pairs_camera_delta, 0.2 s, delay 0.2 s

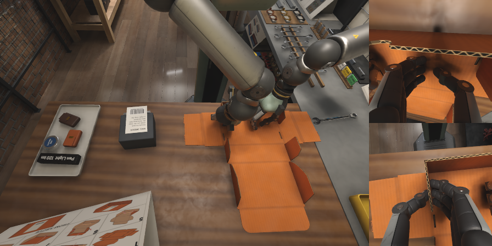R 151 -18 691, -2 11 99, 100 0 2, 0, tips 0 -7 143, 23 6 144, 0 7 146, -23 9 147. L 300 0 695, -17 66 73, 99 11 13, 14, tips 0 14 143, 23 -16 145, 0 -17 146, -23 -17 146. Base. Camera 612, 2 -52 -86

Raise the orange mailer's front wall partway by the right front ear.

R: position x=-1 y=-13 z=-3 rotation rx=-0.5 ry=-0.3 rz=+0.1 thumb thumb_x=+0 thumb_y=-1 thumb_z=+0 index index_x=+0 index_y=+0 index_z=-1 middle middle_x=+0 middle_y=+1 middle_z=+0 ring ring_x=+0 ring_y=+1 ring_z=+0 | L: position x=+1 y=+1 z=+5 rotation rx=+0.2 ry=+0.2 rz=+0.0 grip=+5 thumb thumb_x=+0 thumb_y=+4 thumb_z=+2 index index_x=+0 index_y=-1 index_z=+1 middle middle_x=+0 middle_y=+0 middle_z=+0 ring ring_x=+0 ring_y=+0 ring_z=+0 | base forward=+0 left=+0 turn_left=+0.0
